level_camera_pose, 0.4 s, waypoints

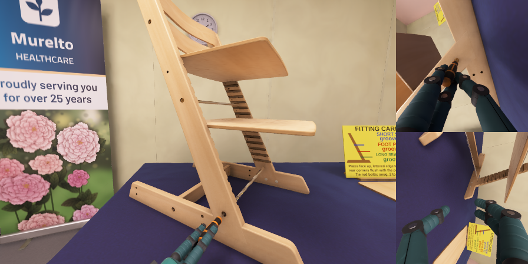R 422 141 247, -17 49 85, -11 -87 48, 46, tips 0 -32 145, 12 31 147, -12 32 146. L 6 285 329, 54 -3 84, -34 91 25, 0, tips 0 -8 147, 12 -35 158, -12 -13 157. Base. Head 5 7. Camera 363, 0 13 99, 100 0 0
R605535312483549585489413548046t500500500i500500500m500500500 L501571332554497584466591525000t500500500i500500500m500500500 B500500500 E500500

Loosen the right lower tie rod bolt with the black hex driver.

R606535312483549585489413548046 L502571333553498585477596517000t500469475i500560482m500493501
